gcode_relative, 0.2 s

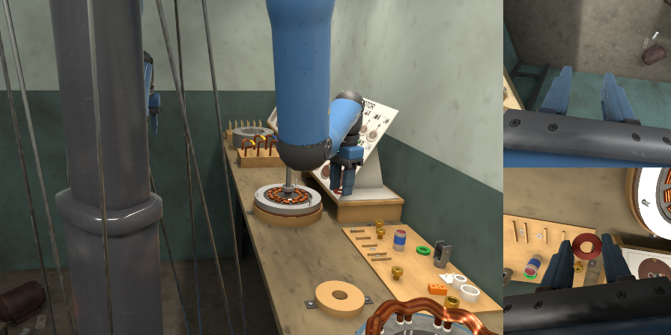R 491 -152 132, 0 -1 -100, 41 91 0, 38. L 347 459 216, 19 18 -97, -67 74 1, 40. Base. Camera -447 -541 515, 76 56 -32, 60 -80 2

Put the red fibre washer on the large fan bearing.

T1 G91 G1 X11.0 Y49.6 Z20.5 A-0.4 B-0.1 C6.7 S31.8
